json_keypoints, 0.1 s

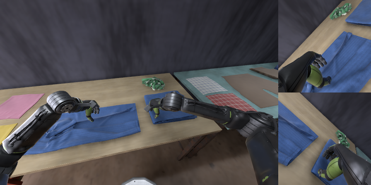R 467 -91 902, 0 0 -100, 96 29 0, 42, tips 15 19 124, 21 75 125, 4 75 125, -12 76 122, -28 78 109. L 431 258 923, -9 -2 -100, -99 6 8, 42, tips 15 -18 124, 21 -75 125, 4 -75 125, -13 -76 121, -28 -77 109. Base. Head 0 40. Camera 108 1 1371, 76 0 -64, 0 -100 0
{"right": {"points": [467.0, -91.3, 1022.5, 437.7, -99.8, 902.4, 496.6, -81.8, 902.5], "thumb": [14.9, 18.7, 124.2], "index": [21.4, 75.3, 125.1], "middle": [3.9, 75.3, 125.1], "ring": [-12.4, 75.5, 121.6], "little": [-27.7, 77.6, 109.0]}, "left": {"points": [441.4, 260.6, 1042.2, 400.3, 260.2, 925.3, 461.8, 256.3, 920.1], "thumb": [15.4, -18.0, 124.2], "index": [21.3, -74.7, 125.3], "middle": [4.0, -74.9, 125.3], "ring": [-12.6, -75.7, 121.5], "little": [-27.6, -77.4, 108.8]}, "base": [0.0, 0.0, 0.000], "head": [0.000, 0.699]}

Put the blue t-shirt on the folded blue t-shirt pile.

{"right": {"points": [455.1, -75.1, 1021.9, 426.0, -84.5, 901.9, 484.2, -65.0, 901.9], "thumb": [14.9, 18.8, 124.2], "middle": [3.9, 75.2, 125.1], "ring": [-12.2, 74.8, 121.5], "little": [-27.1, 77.9, 109.3]}, "left": {"points": [471.4, 238.8, 1039.6, 435.4, 239.4, 921.1, 497.0, 235.6, 918.4], "thumb": [15.3, -17.2, 123.9], "index": [21.5, -74.5, 126.0], "middle": [4.0, -74.9, 125.4], "ring": [-12.6, -75.8, 121.5]}, "head": [0.001, 0.699]}
